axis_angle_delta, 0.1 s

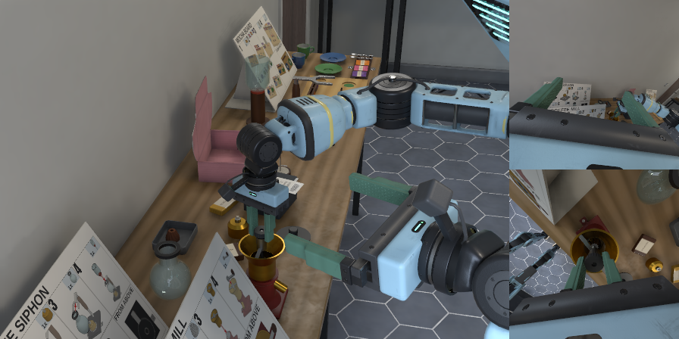R 578 -146 994, -1 0 -100, 91 -42 -1, 31. L 380 362 1400, 89 -46 -7, -44 -88 16, 110. Base. Camera 315 949 1792, 21 -84 -50, -97 -23 -2

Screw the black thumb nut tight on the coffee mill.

right position: 0.1 -0.2 0.0; rotation: -0.51 0.16 -0.84 0.7; gripper: 0.0
left position: 0.0 0.0 0.0
base: 0.0 0.0 0.0
